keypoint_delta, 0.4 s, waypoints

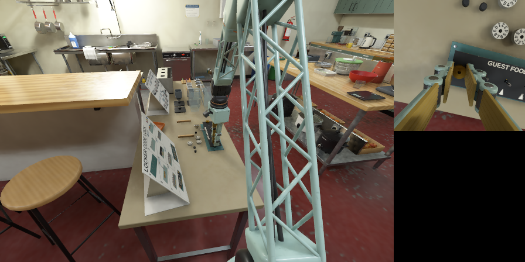R 114 622 755, 0 100 0, -25 0 97, 24. Base. Head -31 36. Camera 680, 0 59 81, 100 0 0

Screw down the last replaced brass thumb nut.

R499500500481500524519500476 B500500500
